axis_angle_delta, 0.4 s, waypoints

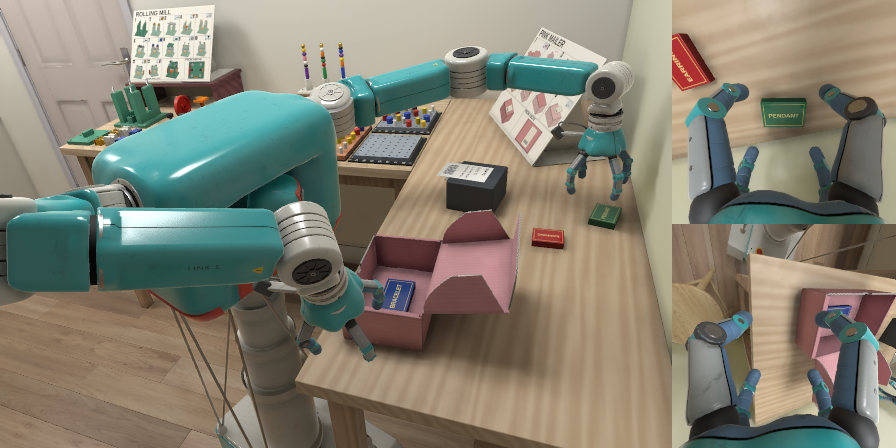R 400 -130 135, -15 37 -92, 38 88 29, 89, tips 0 -52 123, 51 0 123, 0 51 123, -51 0 123. L 545 533 81, 6 0 -100, -74 67 -4, 97, tips 0 56 123, 56 0 123, 0 -55 123, -56 0 123. Base. Camera 749 -489 609, -59 62 -52, 76 64 -11

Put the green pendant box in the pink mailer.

right position: 0.0 0.0 0.0; gripper: 9.0; thumb: 0.0 0.0 0.0; index: 0.1 0.0 0.0; middle: 0.0 0.0 0.0; ring: 0.0 0.0 0.0
left position: 2.7 0.1 -5.2; rotation: -0.03 0.93 0.37 1.4; gripper: 9.8; thumb: 0.0 0.1 0.0; index: 0.0 0.0 0.0; middle: 0.0 0.0 0.0; ring: 0.0 0.0 0.0
base: 0.0 0.0 0.0
